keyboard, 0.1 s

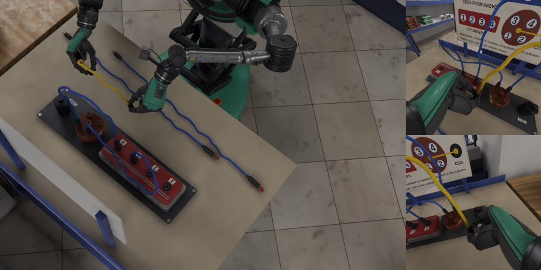R -237 1389 840, 42 72 -55, -88 18 -44, 3, tips 16 35 123, 16 61 125, 7 46 62, -10 43 56, -22 42 50. L -89 1366 703, -63 77 8, -4 -13 99, 2, tips 15 -35 124, 16 -59 126, 7 -45 62, -10 -43 55, -22 -42 50. Base. Camera 1559, 9 91 41, 100 -10 0

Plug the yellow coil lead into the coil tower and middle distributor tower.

R> a15 f6 l1 x3 L> a19 f1 s2 q4 l1 x2
